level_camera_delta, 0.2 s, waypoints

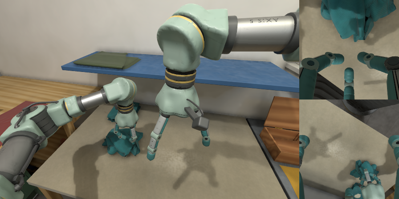R 61 272 262, 0 100 0, -97 0 25, 142, tips 0 -82 147, 71 41 147, -71 41 147. L -92 469 442, 0 100 0, 41 0 91, 26, tips 0 25 145, 16 -10 144, -16 -9 144. Base. Head 14 32. Camera 618, 0 53 85, 100 0 0

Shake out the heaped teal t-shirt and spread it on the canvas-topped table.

R501500501500500500500 L513529507500499500514t500503502i508496503m492495503 B500500500
